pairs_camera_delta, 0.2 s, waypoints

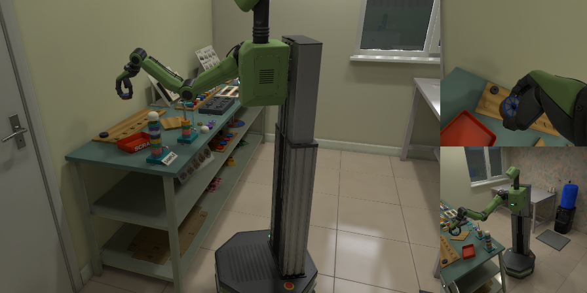R -476 -260 1740, 2 91 42, -86 -20 48, 42, tips 15 15 124, 24 72 125, 6 72 125, -10 42 56. Base. Camera 741, -2 -91 -42

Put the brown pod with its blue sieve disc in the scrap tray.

position x=+1 y=-1 z=+0 grip=-14 thumb thumb_x=+1 thumb_y=+12 thumb_z=-2 index index_x=-1 index_y=-5 index_z=-1 middle middle_x=+0 middle_y=-6 middle_z=-2 ring ring_x=+0 ring_y=+0 ring_z=+1 | base forward=+54 left=+0 turn_left=-0.5
